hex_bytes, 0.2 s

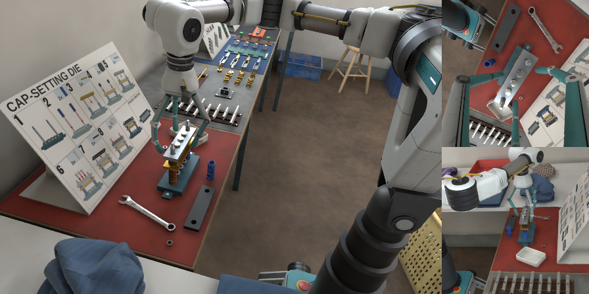R -64 478 651, 0 100 0, -97 0 25, 90, tips 0 -38 199, 51 29 199, -51 29 200. Base. Camera 597, 6 60 80, 100 -9 0

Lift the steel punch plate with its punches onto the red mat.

800800800800800800B508008F97ED71077680D903768808800800800
